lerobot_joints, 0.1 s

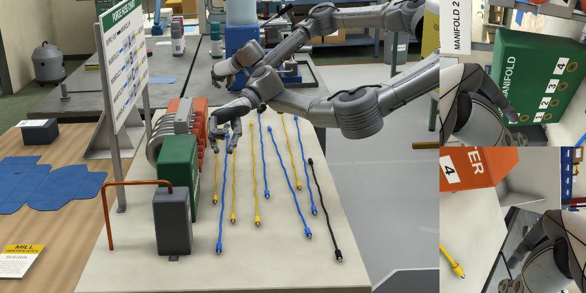R joints 67 61 -84 88 27 -72 49, 770 -464 145, 2 -69 -72, 100 0 3, 8, tips 16 34 134, 17 67 135, 7 47 80, -10 43 71. L joints 63 39 -70 92 15 -98 47, 757 246 164, 9 70 -71, -100 4 -8, 8, tips 16 -33 134, 17 -68 135, 7 -47 80, -11 -44 72. Torso joints 766. Base. Camera 703 1627 724, 4 -93 -37, -100 -2 -5
{"right_j1.pos": 67.0, "right_j2.pos": 61.0, "right_j3.pos": -84.2, "right_j4.pos": 88.2, "right_j5.pos": 26.8, "right_j6.pos": -72.3, "right_j7.pos": 49.3, "right_grip.pos": 7, "right_thumb_x.pos": 15.8, "right_thumb_y.pos": 33.6, "right_thumb_z.pos": 134.2, "right_index_x.pos": 16.8, "right_index_y.pos": 67.4, "right_index_z.pos": 135.1, "right_middle_x.pos": 7.0, "right_middle_y.pos": 47.3, "right_middle_z.pos": 79.7, "right_ring_x.pos": -10.4, "right_ring_y.pos": 43.2, "right_ring_z.pos": 71.2, "left_j1.pos": 63.4, "left_j2.pos": 39.1, "left_j3.pos": -69.7, "left_j4.pos": 92.4, "left_j5.pos": 15.4, "left_j6.pos": -97.9, "left_j7.pos": 46.8, "left_grip.pos": 8, "left_thumb_x.pos": 15.7, "left_thumb_y.pos": -33.2, "left_thumb_z.pos": 134.2, "left_index_x.pos": 16.8, "left_index_y.pos": -67.5, "left_index_z.pos": 135.3, "left_middle_x.pos": 6.7, "left_middle_y.pos": -47.3, "left_middle_z.pos": 80.1, "left_ring_x.pos": -10.6, "left_ring_y.pos": -43.7, "left_ring_z.pos": 71.6, "t1.pos": 765.8, "forward.pos": 0.0, "left.pos": 0.0, "turn_left.pos": 0.0}

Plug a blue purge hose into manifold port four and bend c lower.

{"right_j1.pos": 65.6, "right_j2.pos": 57.2, "right_j3.pos": -88.3, "right_j4.pos": 78.4, "right_j5.pos": 21.8, "right_j6.pos": -67.7, "right_j7.pos": 49.7, "right_grip.pos": 8, "right_thumb_x.pos": 15.4, "right_thumb_y.pos": 32.8, "right_thumb_z.pos": 134.4, "right_index_x.pos": 16.6, "right_index_y.pos": 68.6, "right_index_z.pos": 135.2, "right_middle_x.pos": 7.0, "right_middle_y.pos": 47.2, "right_middle_z.pos": 80.0, "right_ring_x.pos": -10.4, "right_ring_y.pos": 42.8, "right_ring_z.pos": 71.4, "left_j1.pos": 63.7, "left_j2.pos": 33.1, "left_j3.pos": -74.6, "left_j4.pos": 81.6, "left_j5.pos": 12.6, "left_j6.pos": -96.0, "left_j7.pos": 47.6, "left_grip.pos": 8, "left_thumb_x.pos": 15.3, "left_thumb_y.pos": -32.7, "left_thumb_z.pos": 134.3, "left_index_x.pos": 16.6, "left_index_y.pos": -68.5, "left_index_z.pos": 135.4, "left_middle_x.pos": 6.7, "left_middle_y.pos": -47.3, "left_middle_z.pos": 80.4, "left_ring_x.pos": -10.6, "left_ring_y.pos": -43.7, "left_ring_z.pos": 71.7, "t1.pos": 765.4, "forward.pos": 0.1, "left.pos": -0.1, "turn_left.pos": 0.0}
